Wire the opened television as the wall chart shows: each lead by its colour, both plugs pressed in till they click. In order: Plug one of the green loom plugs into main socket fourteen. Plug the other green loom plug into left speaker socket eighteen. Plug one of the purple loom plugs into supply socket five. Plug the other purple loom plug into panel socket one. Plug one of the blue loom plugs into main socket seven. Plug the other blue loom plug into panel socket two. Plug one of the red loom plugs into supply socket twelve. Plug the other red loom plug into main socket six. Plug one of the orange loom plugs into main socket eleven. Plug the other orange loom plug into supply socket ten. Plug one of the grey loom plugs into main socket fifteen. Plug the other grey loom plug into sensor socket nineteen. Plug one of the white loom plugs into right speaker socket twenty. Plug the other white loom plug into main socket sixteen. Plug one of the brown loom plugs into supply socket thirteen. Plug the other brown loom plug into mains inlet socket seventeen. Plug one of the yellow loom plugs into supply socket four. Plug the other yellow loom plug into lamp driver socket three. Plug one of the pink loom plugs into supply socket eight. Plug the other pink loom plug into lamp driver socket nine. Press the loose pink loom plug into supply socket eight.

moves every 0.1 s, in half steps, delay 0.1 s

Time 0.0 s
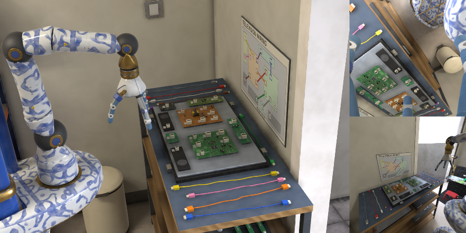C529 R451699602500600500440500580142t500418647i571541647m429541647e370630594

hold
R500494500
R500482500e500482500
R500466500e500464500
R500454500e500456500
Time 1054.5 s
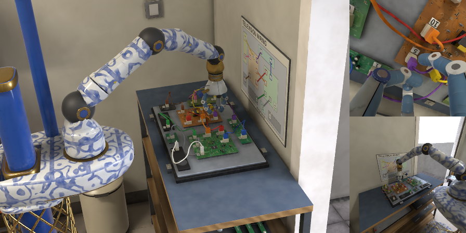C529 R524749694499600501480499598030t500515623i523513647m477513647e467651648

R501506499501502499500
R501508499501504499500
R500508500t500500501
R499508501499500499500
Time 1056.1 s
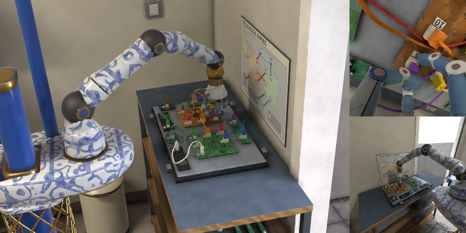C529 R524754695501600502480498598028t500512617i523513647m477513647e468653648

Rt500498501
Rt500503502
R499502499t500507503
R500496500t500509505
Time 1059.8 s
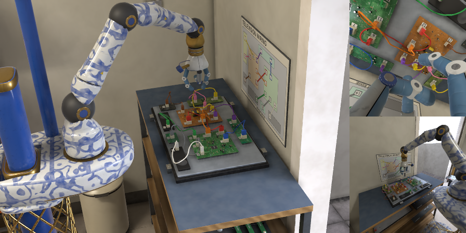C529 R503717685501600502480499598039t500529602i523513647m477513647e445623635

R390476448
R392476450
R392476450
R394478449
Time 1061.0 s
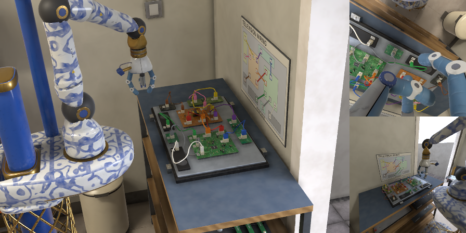C529 R454706661501600500480500598039t500529602i523513647m477513647e399608612

Rt500496511i511506500m489507500
Rt500483527i517510502m483510502
Rt500482529i519511503m481511503
Rt500483518i519511501m481511501
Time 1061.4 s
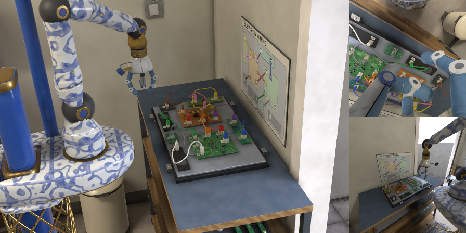C529 R454706661500600500480500598047t500525613i530518647m470518647e399608612

Rt500481514i518510500m481511500
Rt500472517i516509499m484509499
Rt500471516i512507499m488507499
Rt500466514i509505499m491505499
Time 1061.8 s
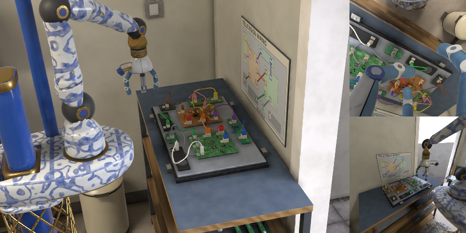C529 R454706661500600500480500598066t500499639i552530649m447531649e399608612

Rt500464509i507504500m492504500
Rt500463505i506504500m493504500
Rt500470499i506503499m494504499
Rt500471495i506504499m493504498
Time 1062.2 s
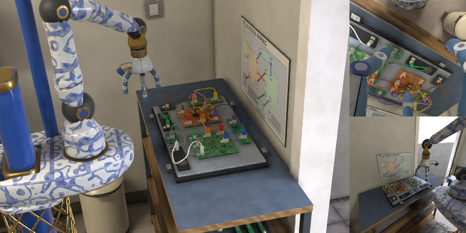C529 R454706661500600500480500598111t500456654i562536648m436536648e399608612

Rt500471493i506504499
Rt500480495i506503499
Rt500487496
Rt500496498m499501500
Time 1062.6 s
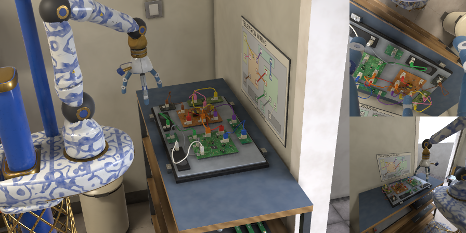C529 R454706661500600500480500598142t500421648i570541647m430540647e399608612

Rt500499499
hold
hold
hold
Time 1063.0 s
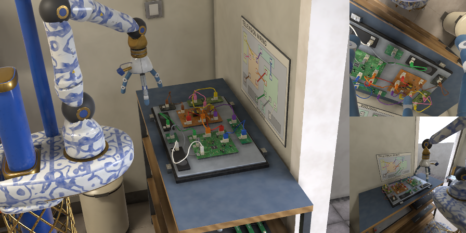C529 R454706661500600500480500598142t500418647i571541647m429541647e399608612

hold
hold
hold
hold
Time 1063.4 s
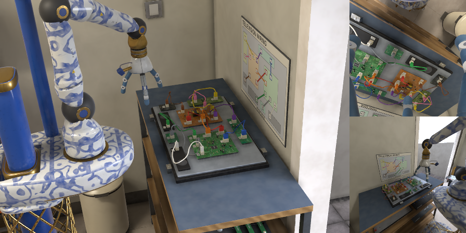C529 R454706661500600500480500598142t500418647i571541647m429541647e399608612

hold
hold
hold
hold
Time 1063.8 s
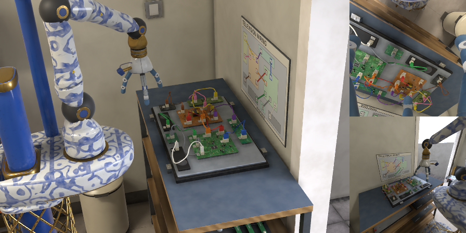C529 R454706661500600500480500598142t500418647i571541647m429541647e399608612

done
